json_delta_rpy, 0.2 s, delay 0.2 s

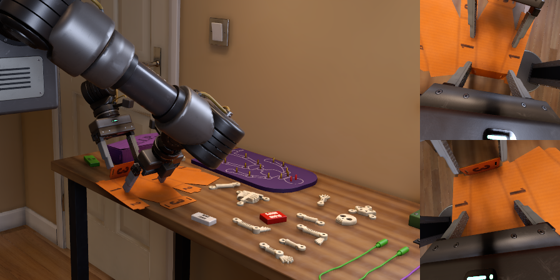R 457 54 817, -6 60 -80, 100 10 0, 102. L 447 147 851, 6 -53 -85, -100 -9 -1, 78. Base. Camera -294 -1142 1328, 60 75 -27, 79 -62 3

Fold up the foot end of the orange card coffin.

{"left": {"grip": 0.86}}
